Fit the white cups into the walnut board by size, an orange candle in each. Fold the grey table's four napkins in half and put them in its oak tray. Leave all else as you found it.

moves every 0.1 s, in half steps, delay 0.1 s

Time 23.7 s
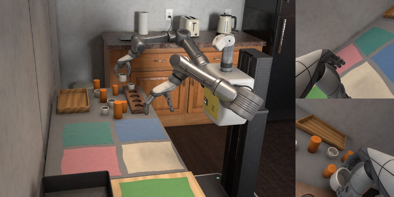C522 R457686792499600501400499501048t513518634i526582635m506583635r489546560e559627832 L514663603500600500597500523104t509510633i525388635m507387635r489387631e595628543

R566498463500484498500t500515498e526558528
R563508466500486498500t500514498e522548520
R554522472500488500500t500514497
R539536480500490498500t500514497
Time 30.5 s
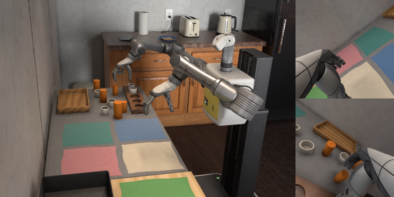C522 R456689780501600500401501486078t511504634i526598635m507598635r489544571e548654836 L514664603500600500597500523104t509510633i525388635m507387635r489387631e595628543

R424500486
R424500486
R424500486
R424500486
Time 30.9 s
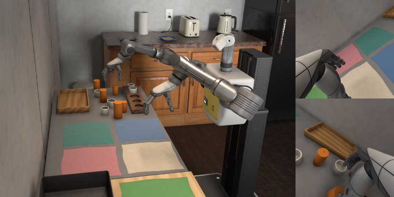C522 R442689778501600500401501486078t511504634i526598635m507598635r489544571e533663828 L514663603500600500597500523104t509510633i525388635m507387635r489387631e595628543

R424500486
R430512487
R441532489
R462550493
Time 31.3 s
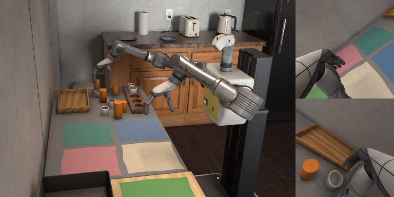C522 R425689776501600500401501486078t511504634i526598635m507598635r489544571e520666818 L514664603500600500597500523104t509510633i525388635m507387635r489387631e595628543

R483560497
R498560498e504540497
R502554500
R502544500
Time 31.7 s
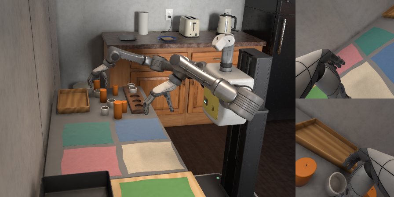C522 R418701775500600500401500486078t511504634i526598635m507598635r489544571e518672815 L514663603500600500597500523104t509510633i525388635m507387635r489387631e595628543

R502534500
R502524500
R502514500
R502508500
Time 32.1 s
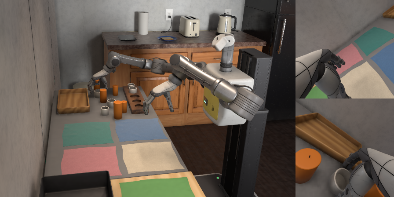C522 R418708775500600500401500486078t511504634i526598635m507598635r489544571e519676816 L514663603500600500597500523104t509510633i525388635m507387635r489387631e595628543

hold
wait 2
Rt501504500i500498500m500498500
Rt501506500i500495500m500495500
Rt501506500i500495500
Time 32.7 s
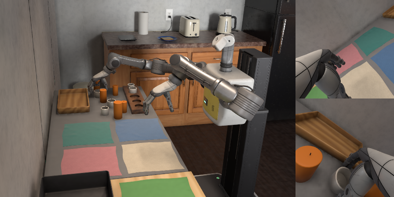C522 R418710775500600500401500486077t511505634i526597635m507598635r489544571e519677816 L514663603500600500597500523104t509510633i525388635m507387635r489387631e595628543

Rt501506500i500495500m500495500
Rt501505500i500495500m500495500
Rt501505500i500495500m500495500
Rt501504500i500495500m500495500
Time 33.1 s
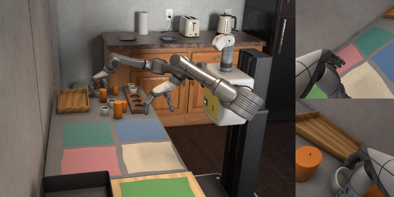C522 R418710775500600500401500486065t512511634i526592635m506592636r489544571e519677816 L514663603500600500597500523104t509510633i525388635m507387635r489387631e595628543

Rt500499500i500495500m500495500
Ri500495500m501500500
Rt500502500i500499500m500499499
Rt501510500i500499500m500498499r500500498
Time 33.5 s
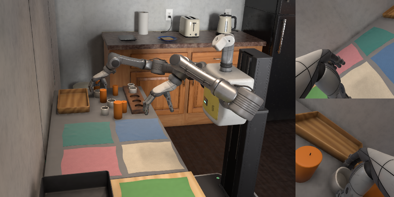C522 R418710775500600500401500486058t512512634i526585635m507587636r489544571e519677816 L514664603500600500597500523104t509510633i525388635m507387635r489387631e595628543

Rt501516499i499497500m500494499r500500497
Rt501516498i499494499m500493499r500500497
Rt501515498i499492499m500491499r500500497
Rt501514498r500500497
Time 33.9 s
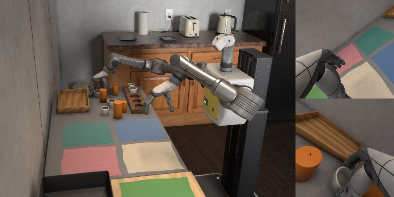C522 R418710775500600500401500486056t513516634i526586635m507588635r489544568e519677816 L514663603500600500597500523104t509510633i525388635m507387635r489387631e595628543

Rt501514498r500500497
Rt501515498r500500497
R504496499t501515498r500501497
R504490499t501515498r500501497
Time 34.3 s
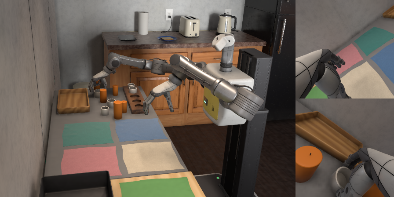C522 R418710775500600500401500486055t513515634i526585635m507587635r489544564e519677816 L514663603500600500597500523104t509510633i525388635m507387635r489387631e595628543

R502484500t501515498r500501497
R502474500t501515498r500501498
R502466500t501515498
R502454500t501515498r500502499
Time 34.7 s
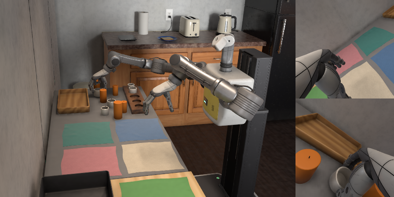C522 R418708775500600500401500486055t513515634i526585635m507587636r489545561e519676816 L514664603500600500597500523104t509510633i525388635m507387635r489387631e595628543

R502446498t501515498
R504438497t500515498
R510432498t500515498
R526432495t500515498
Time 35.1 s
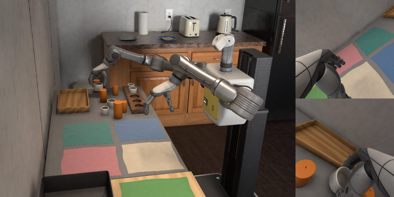C522 R418698774500600500401500486055t513515634i526585635m507587636r489547560e518671815 L514664603500600500597500523104t509510633i525388635m507387635r489387631e595628543

R545442490t500515498
R565462488t500515498e527488525
R579482485t500515498
R583496485t500515498
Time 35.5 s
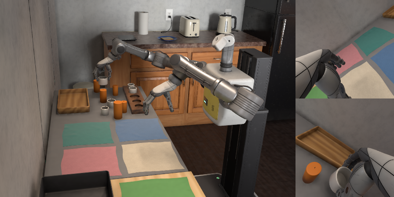C522 R426686773499600500401499486055t513515634i526585635m507587636r489547560e521665819 L514663603500600500597500523104t509510633i525388635m507387635r489387631e595628543

R582498483t500515498
R584498482t500515498
R584498482t500515498
R584498482t500515498
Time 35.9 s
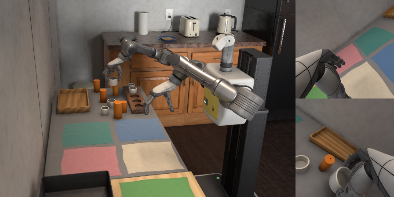C522 R445686769499600500401499487055t513515634i526585635m507587636r489547560e531662827 L514664603500600500597500523104t509510633i525388635m507387635r489387631e595628543

R584498482t500515498
R585498484t500515498e545472522
R583500485t500515498e547472522
R583500485t500515498
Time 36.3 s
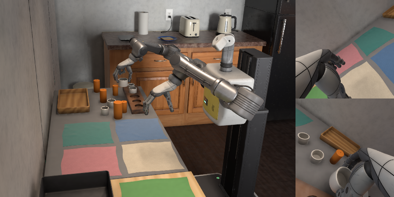C522 R460686766499600500401499486055t513515634i526585635m507587636r489547560e542656833 L514663603500600500597500523104t509510633i525388635m507387635r489387631e595628543

R578504483t500515498
R568518485t500515498
R551534490t500515498
R530544496t500515498
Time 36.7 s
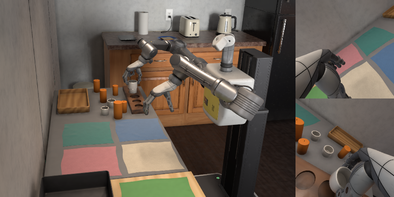C522 R477689762499600500401499486055t513515634i526585635m507587636r489547560e552646836 L514663603500600500597500523104t509510633i525388635m507387635r489387631e595628543

R512546500t500515498
R504540501t500515498
R502530500t500515498
R502520500t500515498
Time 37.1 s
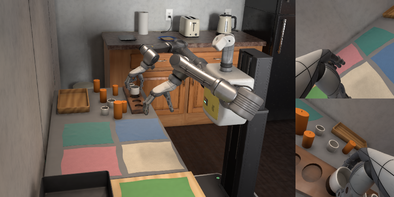C522 R479698762500600500401500486055t513515634i526585635m507587636r489547560e555647837 L514664603500600500597500523104t509510633i525388635m507387635r489387631e595628543

R502512500t500515498
Rt500515498
Rt500515498
Rt500515498
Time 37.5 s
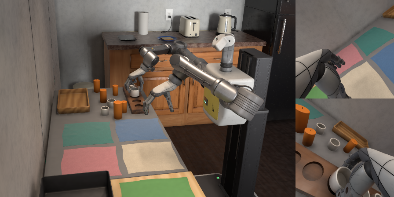C522 R479701762500600500401500486055t513515634i526585635m507587636r489547560e554649837 L514663603500600500597500523104t509510633i525388635m507387635r489387631e595628543

Rt500515498
Rt500515498
Rt500515498
R504498501t500515498
Rt500515498
R502498502t499515498
Rt499515498
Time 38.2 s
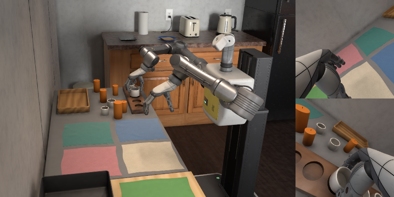C522 R479701762500600500401500486055t513515634i526585635m507587636r489547560e555648837 L514663603500600500597500523104t509510633i525388635m507387635r489387631e595628543

Rt499515498
Rt499515498
Rt499515498
R504500499t499515498
R504504501t499515498
R502506502t499515498
R502506502t499515498
R502508500t499515498
